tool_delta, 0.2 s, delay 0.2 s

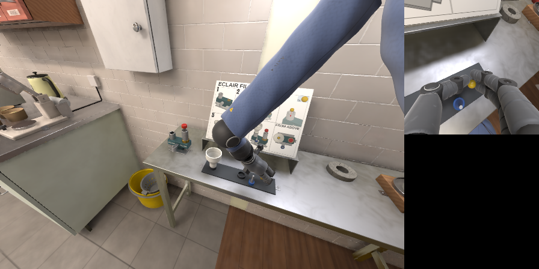R 279 513 415, 58 79 20, 56 -21 -80, 5, tips 0 -15 175, 15 6 176, -15 19 178. Camera 563, 0 57 82, 100 0 0

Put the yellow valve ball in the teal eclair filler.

R525461432511493477495t500502500i500502501m500495499
